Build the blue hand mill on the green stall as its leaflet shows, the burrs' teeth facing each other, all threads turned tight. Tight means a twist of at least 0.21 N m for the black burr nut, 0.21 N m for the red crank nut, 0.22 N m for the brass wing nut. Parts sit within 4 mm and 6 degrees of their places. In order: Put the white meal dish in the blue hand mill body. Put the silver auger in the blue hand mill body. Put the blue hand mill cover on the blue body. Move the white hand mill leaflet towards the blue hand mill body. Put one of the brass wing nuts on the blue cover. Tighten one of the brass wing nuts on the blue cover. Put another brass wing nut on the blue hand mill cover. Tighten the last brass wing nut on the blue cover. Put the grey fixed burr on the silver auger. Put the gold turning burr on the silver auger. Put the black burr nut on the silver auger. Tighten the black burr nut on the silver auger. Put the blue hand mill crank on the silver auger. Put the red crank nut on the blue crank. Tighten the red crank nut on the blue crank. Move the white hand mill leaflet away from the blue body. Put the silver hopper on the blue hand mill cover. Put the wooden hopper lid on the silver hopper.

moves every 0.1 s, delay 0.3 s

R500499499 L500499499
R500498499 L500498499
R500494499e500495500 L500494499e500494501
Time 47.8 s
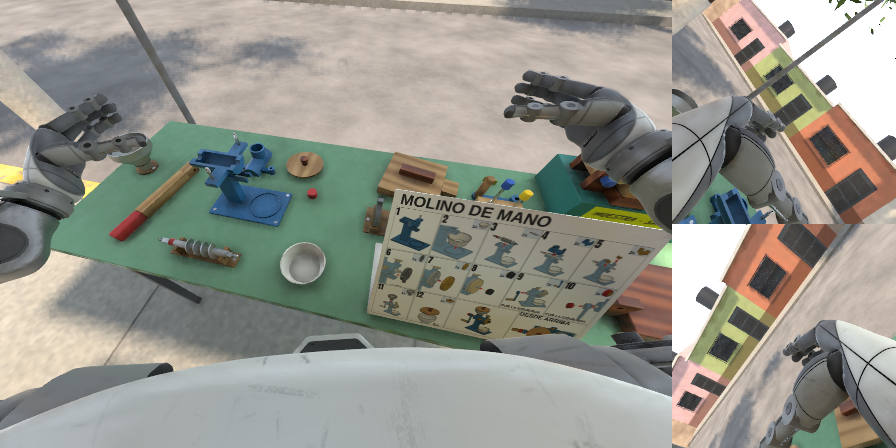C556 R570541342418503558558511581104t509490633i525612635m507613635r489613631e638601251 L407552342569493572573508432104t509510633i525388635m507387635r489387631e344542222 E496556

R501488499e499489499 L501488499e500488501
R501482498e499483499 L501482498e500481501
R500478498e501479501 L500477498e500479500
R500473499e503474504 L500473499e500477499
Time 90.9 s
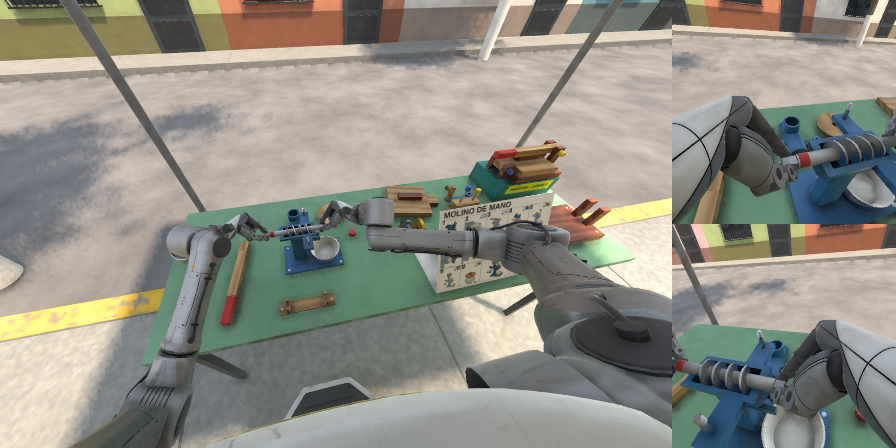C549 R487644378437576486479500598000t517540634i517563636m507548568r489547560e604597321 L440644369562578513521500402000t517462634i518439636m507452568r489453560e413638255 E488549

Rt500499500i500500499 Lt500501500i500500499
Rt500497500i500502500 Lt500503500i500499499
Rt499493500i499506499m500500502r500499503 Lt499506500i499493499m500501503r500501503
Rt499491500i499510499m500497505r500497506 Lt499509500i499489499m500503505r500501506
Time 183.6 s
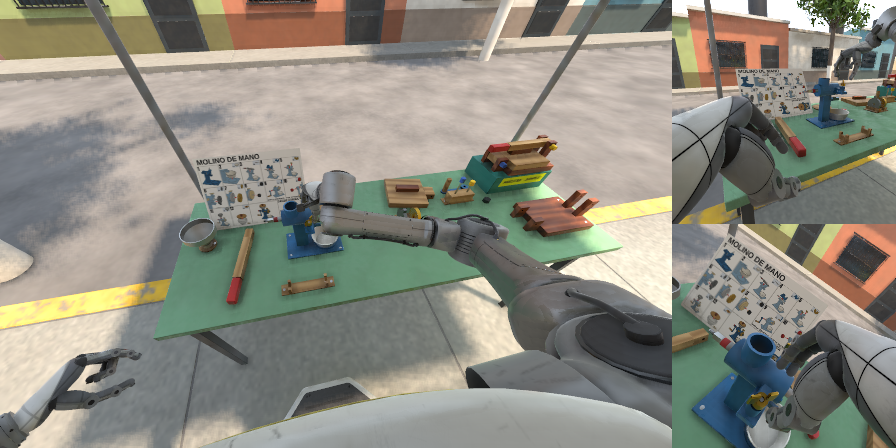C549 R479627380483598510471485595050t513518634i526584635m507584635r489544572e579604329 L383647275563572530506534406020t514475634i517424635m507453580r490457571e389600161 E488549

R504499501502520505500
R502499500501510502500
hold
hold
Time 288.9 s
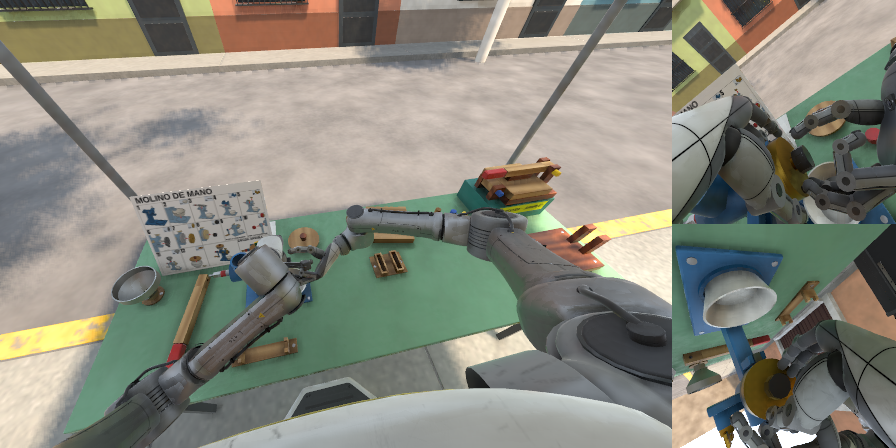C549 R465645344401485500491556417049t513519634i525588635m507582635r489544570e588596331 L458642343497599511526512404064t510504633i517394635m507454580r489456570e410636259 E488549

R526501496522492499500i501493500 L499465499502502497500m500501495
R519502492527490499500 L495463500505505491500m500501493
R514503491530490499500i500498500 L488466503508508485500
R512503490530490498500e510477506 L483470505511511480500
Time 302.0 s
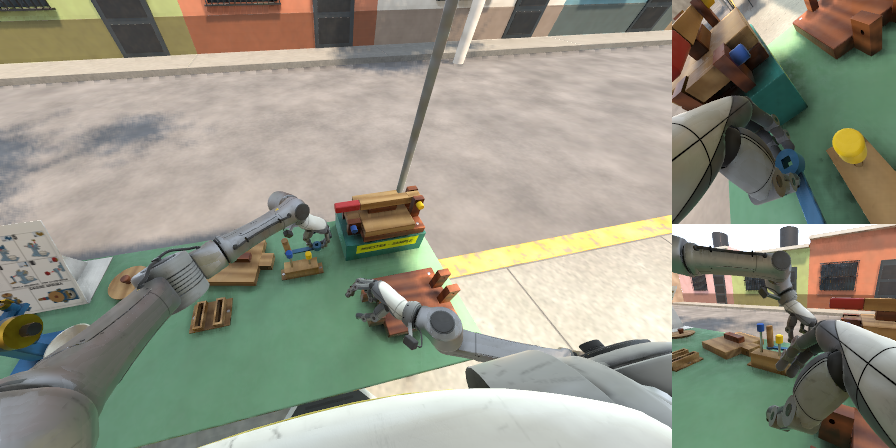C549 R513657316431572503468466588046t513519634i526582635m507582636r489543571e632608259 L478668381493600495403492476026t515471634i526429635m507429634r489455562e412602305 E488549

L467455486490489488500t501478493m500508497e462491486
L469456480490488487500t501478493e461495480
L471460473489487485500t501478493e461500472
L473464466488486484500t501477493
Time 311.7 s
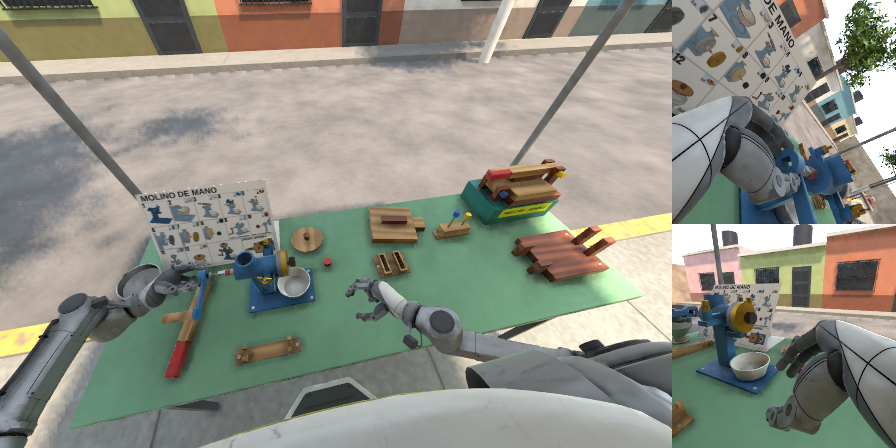C549 R513657316431572503468466588046t513519634i526582635m507582636r489543571e632608260 L402646332599494509507476403026t515471634i526428635m507429635r489453560e369615222 E488549

L514499501t499478493e496496502
L511499501t499477493e498498502
L509498501t499477493e499499502
L508498501t499477493e500500502
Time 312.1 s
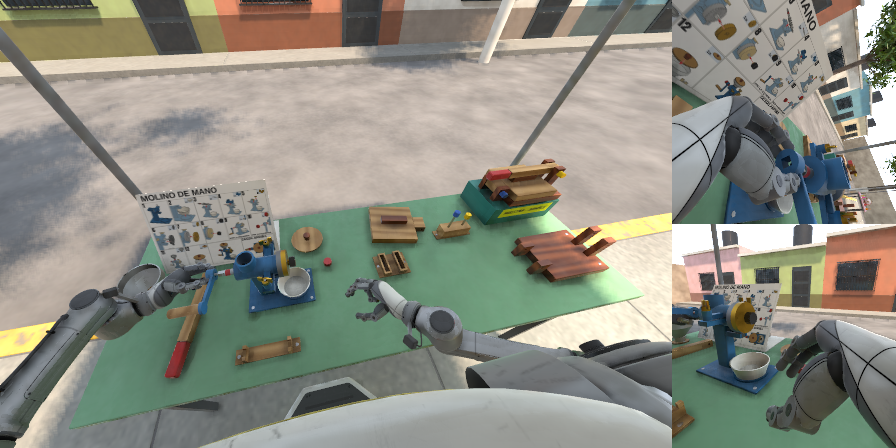C549 R513657316431572503468466588046t513519634i526582635m507582636r489543571e632608260 L407646333599492509506466406026t515471634i526428635m507429635r489453560e367612222 E488549

Lt499477493e500500502
L502499499t499477493
Lt499477493
Lt499477493
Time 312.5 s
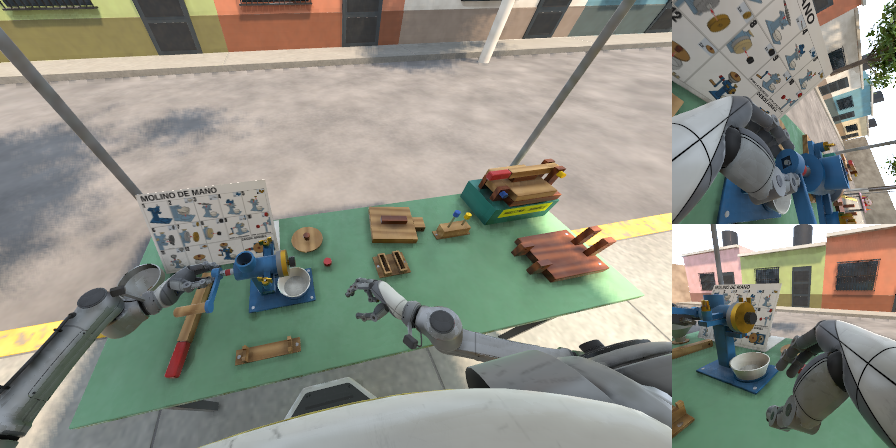C549 R513657316431572503468466588046t513519634i526582635m507582636r489543571e632608260 L410646334599492509506466406026t515471634i526428635m507429635r489453560e367613222 E488549

L501499499t499477493
L505499500t499477493
L509499501t499477493
L510498501t499477493
L509498501t499477493
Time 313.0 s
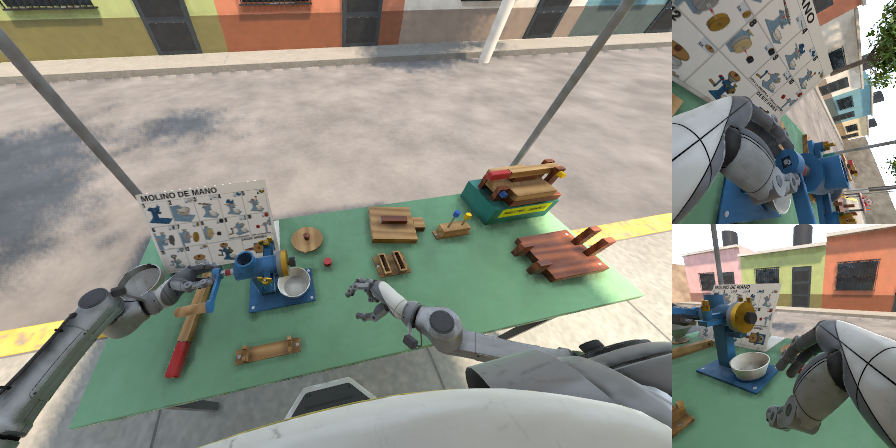C549 R513657316431572503468466588046t513519634i526582635m507582636r489543571e632608260 L411646334599492510506466406026t515471634i526428635m507429635r489453560e367613222 E488549

L506499500t499477493
Lt499477493
Lt499477493
Lt499477493
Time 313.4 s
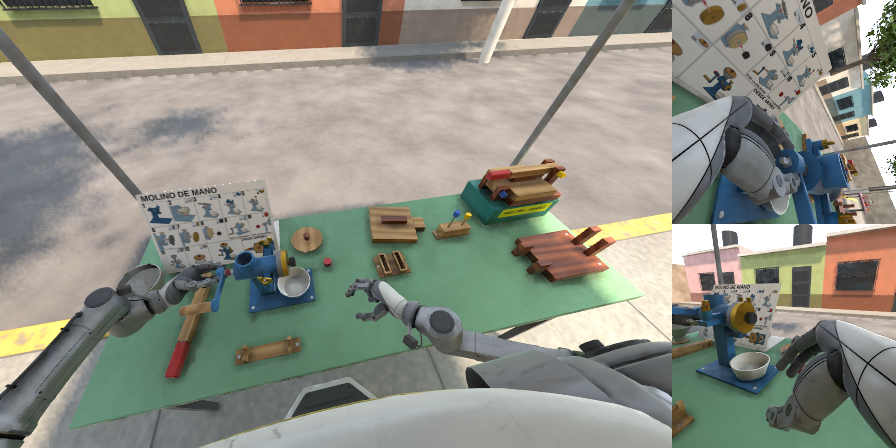C549 R513657316431572503468466588046t513519634i526582635m507582636r489543571e633608260 L413646334599492510507466406026t515471634i526428635m507429635r489453560e368613222 E488549

Lt499482495i499508498m500507498
Lt500494498i500503499m500502499
Lt500501500i500499500m500499500
hold
Li499499500m500499500
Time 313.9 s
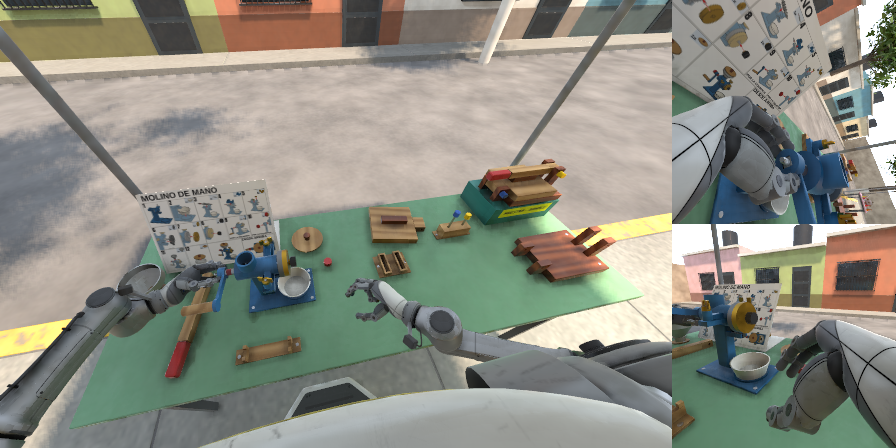C549 R513657317431572503468466588046t513519634i526582635m507582636r489543571e633608260 L414646334599492510507466406027t515472634i527428635m507428635r489453560e368613222 E488549

Lt500499500m500499500
Lt500502500i500497500m500497500
Lt499506500i500493500m500493500r500501503
Lt499508500i500492500m499493500r500503506
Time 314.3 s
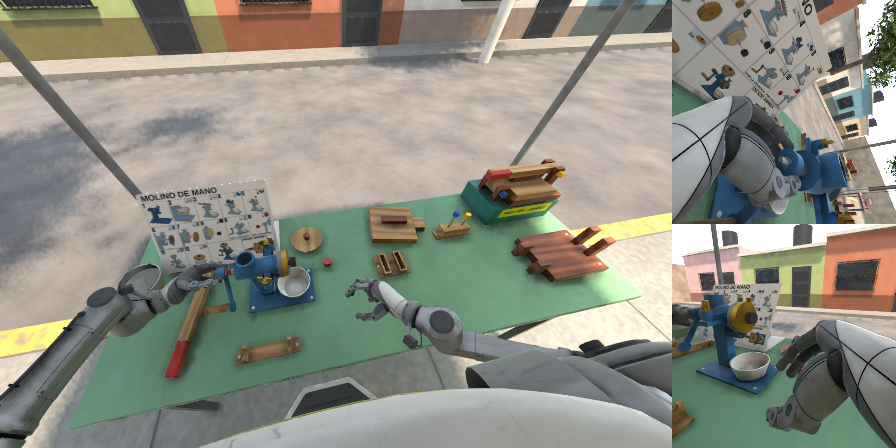C549 R513657316431572503468466588046t513519634i526582635m507582636r489543571e632608260 L414646334599492509506466406031t515473634i526426635m507426635r489453560e368613223 E488549

Lt499505500m500495500r500503507
Lr500502507
hold
L499499499r500500503
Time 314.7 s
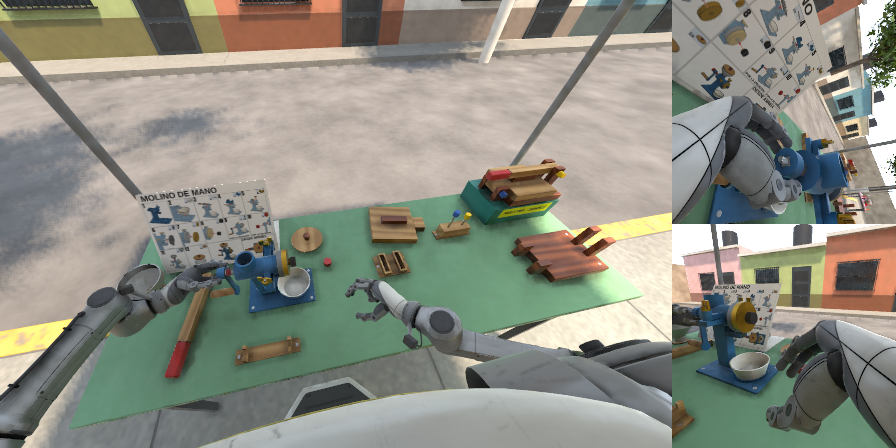C549 R513657316431572503468466588046t513519634i526582635m507582636r489543571e632608260 L414646334599492510506466406046t513481634i526419635m507418635r489456566e368613223 E488549

L489499497t500499500r500500502
L478498495
L470490497
L469479500e487485503
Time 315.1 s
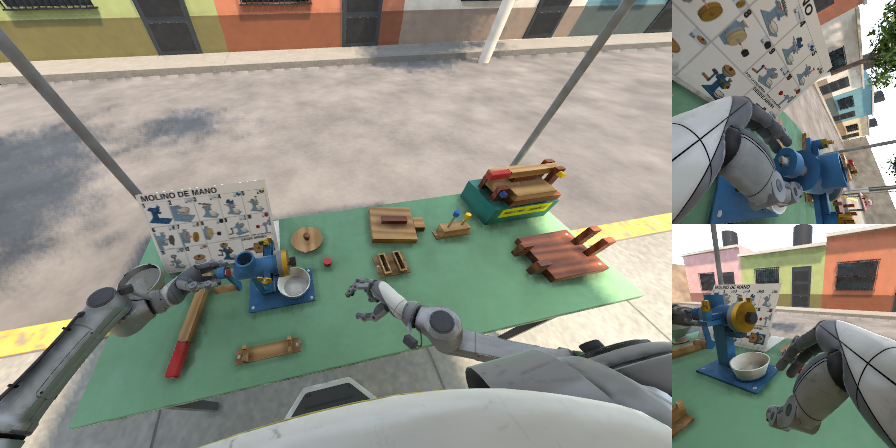C549 R513658316431572503468466588046t513519634i526582635m507582636r489543571e632608260 L412646334599492510506466406046t513481634i526418635m507418635r489457571e367613222 E488549

L487466505501501501500e483480503
L510456509501501502500e483477502
L526452511501501503500e483475504
L532453511501501504500e481471508
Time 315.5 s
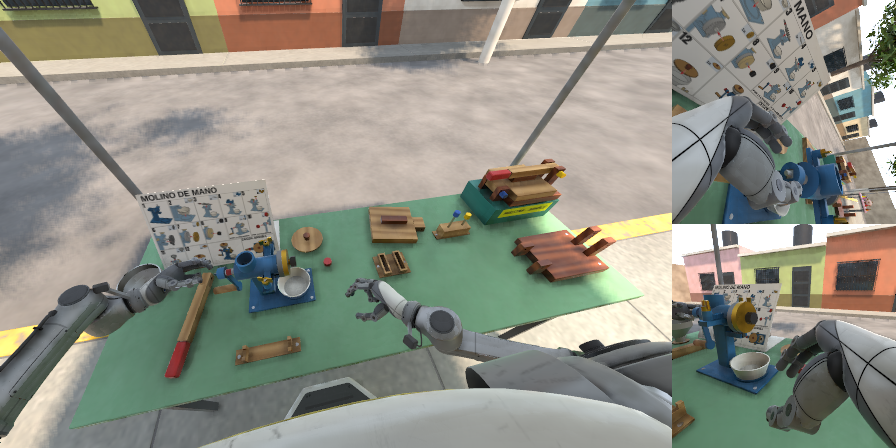C549 R513657316431572503468466588046t513519634i526582635m507582636r489543571e633608260 L403635335599493509506466406046t514480634i526418635m507418635r489457571e363607222 E488549

L535456512501501506500
L537459513501502509500
L541463515502503512500
L544469516502503514500
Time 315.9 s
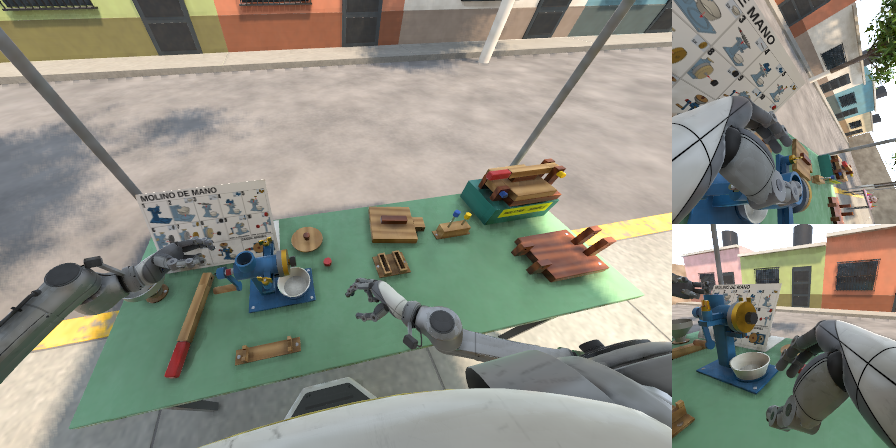C549 R513657317431572503468466588046t513519634i526582635m507582636r489543571e632608261 L414619340600499507507468406046t514480634i526418635m507418635r489457571e354595226 E488549

L541479514502503515500e487449541
L535488512503503515500e496467537
L534492510503503514500e504496529
L540499512504504518500e514525531
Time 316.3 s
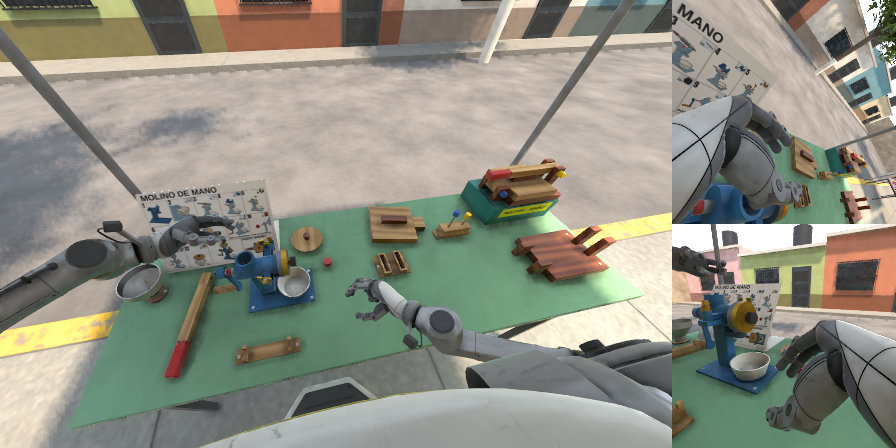C549 R513657316431572503468466588046t513519634i526582635m507582636r489543571e632608260 L433607346598521502508472404046t514480634i526418635m507418635r489457571e347574241 E488549

L546508516504505523500e523540540
L547518518505505526500e529540547
L546525518505505526500e532532550
L543531515505505526500
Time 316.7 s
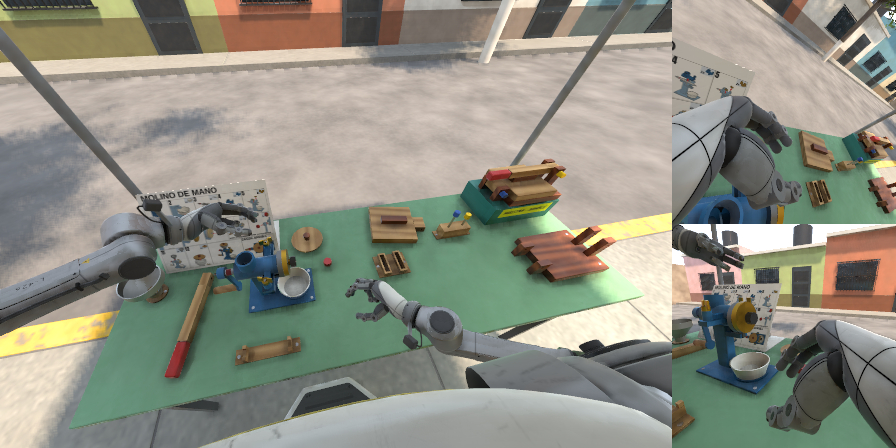C549 R513657316431572503468466588046t513519634i526582635m507582636r489543571e633608260 L450610353588548497508479402046t514480634i526418635m507418635r489457571e352580256 E488549

L540536513504505526500
L536540511504505525500
L535542510504506524500
L533544509504506523500
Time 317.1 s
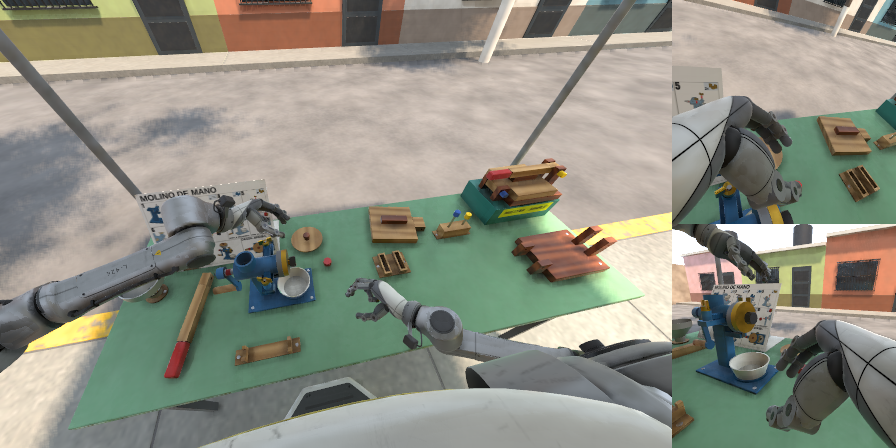C549 R513657316431572503468466588046t513519634i526582635m507582636r489543571e632608260 L464622358567574495507487401046t514480634i526418635m507418635r489457571e366591275 E488549

L531546508504505522500
L529548508504505522500e545514528
L528548507504505522500e546512526
L525547506503505521500e546512522
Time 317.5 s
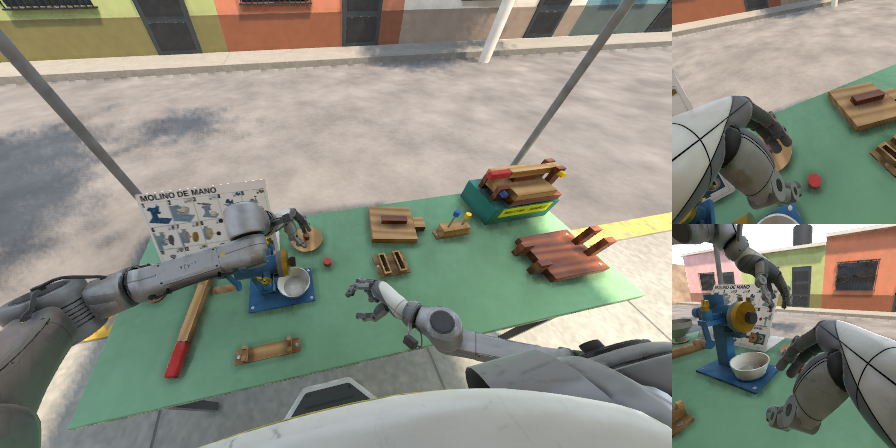C549 R513657316431572503468466588046t513519634i526582635m507582636r489543571e632608260 L477641363539592495502494400046t514480634i526418635m507418635r489457571e383599290 E488549

L523546505503504519500e546513517
L518538504503503515500e539510512
L513528502502503511500
L506516500501502506500
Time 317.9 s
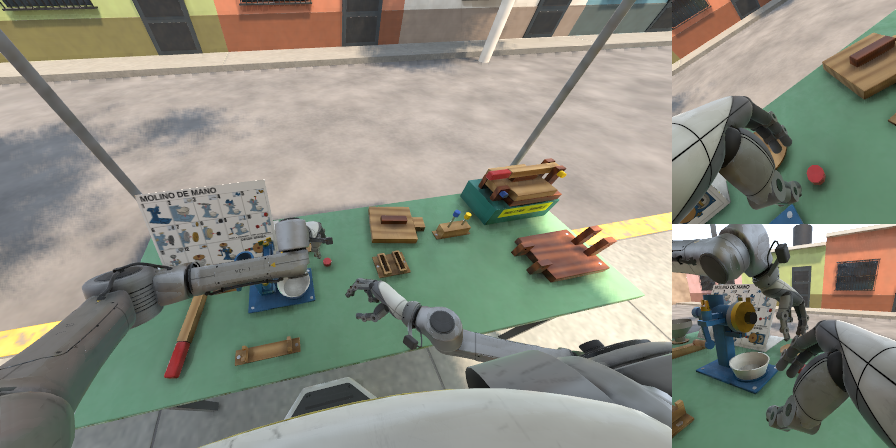C549 R513658316431572503468466589046t513519634i526582635m507582636r489543571e632608260 L488664366508600498495499400046t514480634i526418635m507418635r489457571e402604299 E488549

hold
hold
hold
L499510500
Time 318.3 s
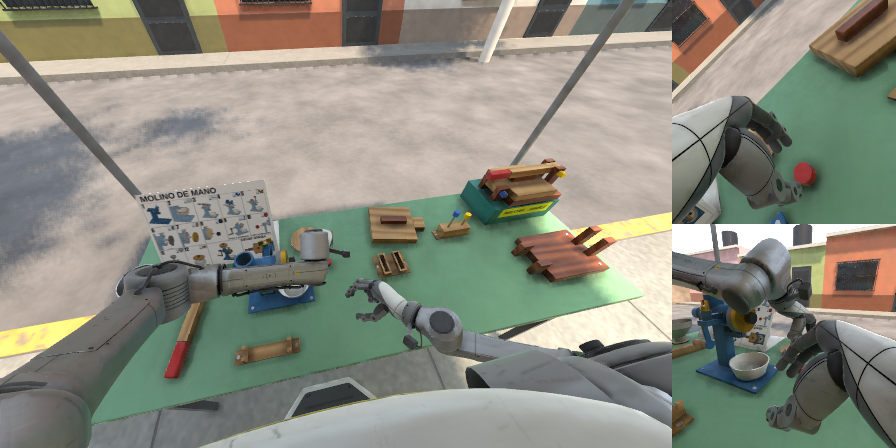C549 R512658316431572503468466588046t513519634i526582635m507582636r489543571e632608260 L490670367500600499493499400046t514480634i526418635m507418635r489457571e410606301 E488549

L499520501501499500500
L498523500
L498521499
L499500500
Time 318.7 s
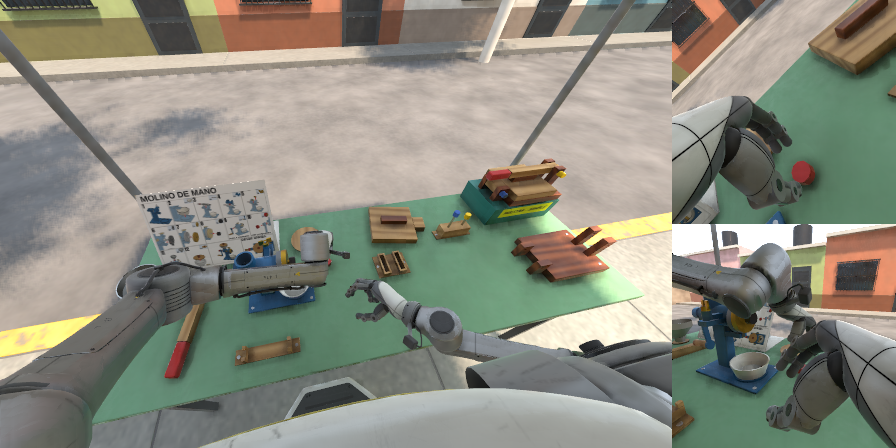C549 R513658316431572503468466588046t513519634i526582635m507582636r489543571e632608260 L490674368500600500494500400046t514480634i526418635m507418635r489457571e411608300 E488549

L499499500500500500500
hold
hold
hold
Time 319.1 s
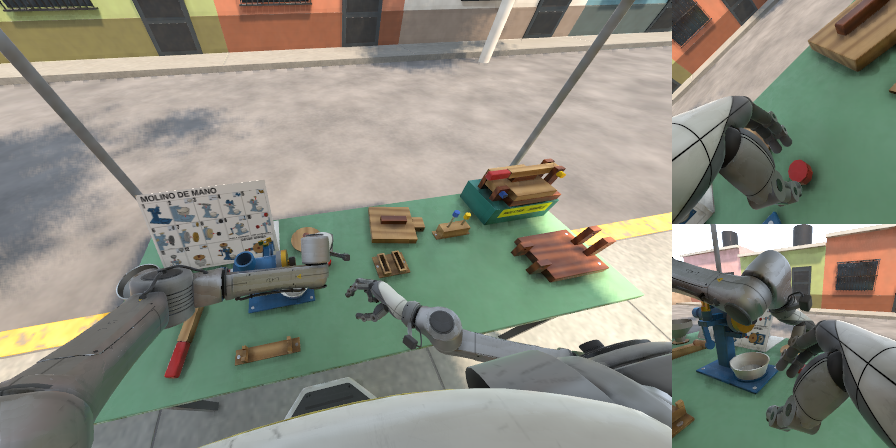C549 R513658316431572503468466588046t513519634i526582635m507582636r489543571e632608260 L490674368500600500494500400046t514480634i526418635m507418635r489457571e411608301 E488549

L499490500500499500500
L499482500500497500500
L499484499500490500500
L499492498500482500500
L500497498500477500500e522510499
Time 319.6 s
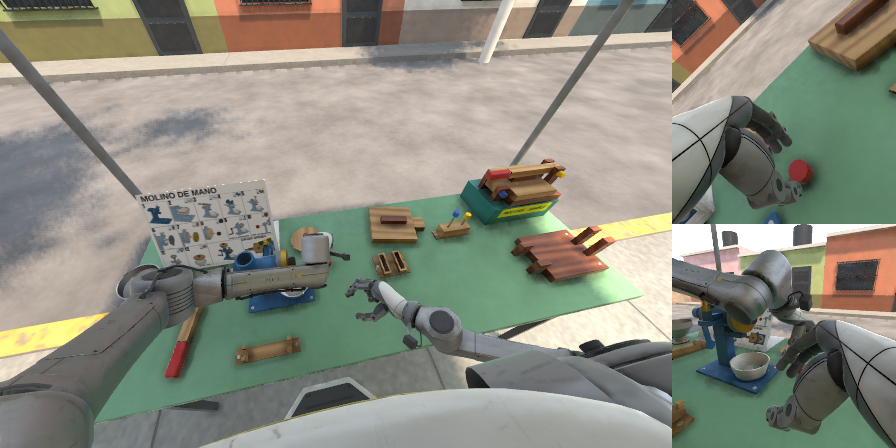C549 R513658316431572503468466589046t513519634i526582635m507582636r489543571e632608260 L491672368500600500495500400046t514480634i526418635m507418635r489457571e411607301 E488549

L500499499500476500500
L500500499500476501500
L499500499500476501500
L499500499501477501500
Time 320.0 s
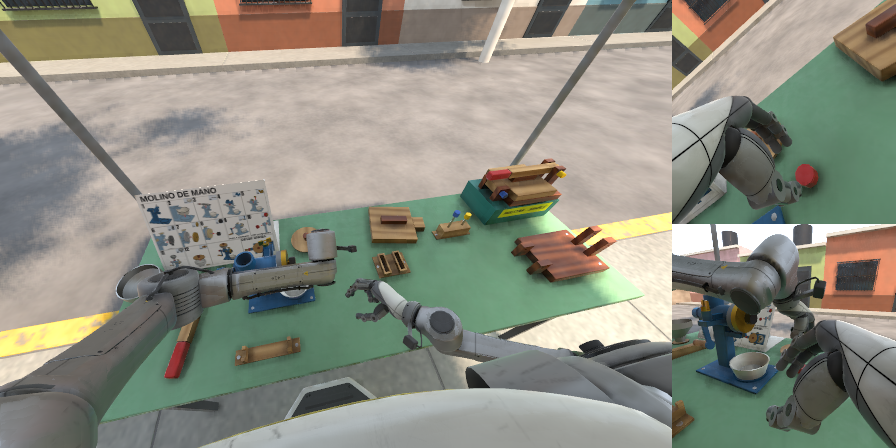C549 R513657316431572503468466588046t513519634i526582635m507582636r489543571e632608260 L490669368501600500521500402046t514480634i526418635m507418635r489457571e418611300 E488549

L500500498501478501500e526505500
L500500498500481500500
L499500500500486500500
L499500499500493501500
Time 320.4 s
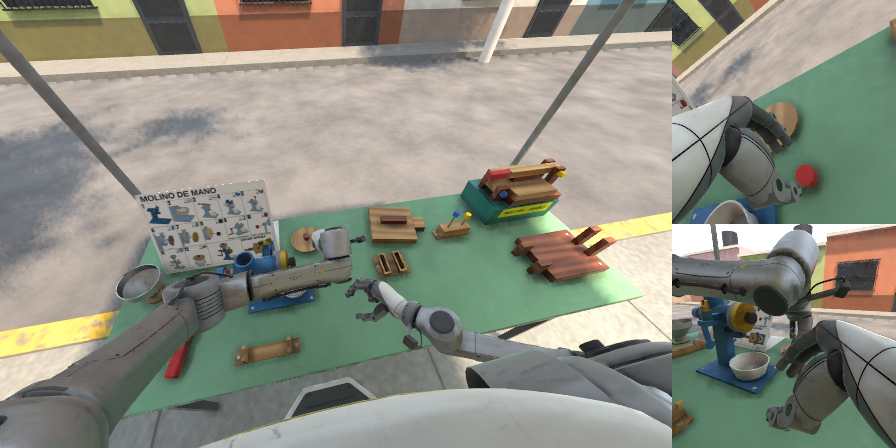C549 R512657316431572503468466588046t513519634i526582635m507582636r489543571e632608260 L490669368500600500556500417046t514480634i526418635m507418635r489457571e429615299 E488549

hold
hold
L499499499500500500500
hold
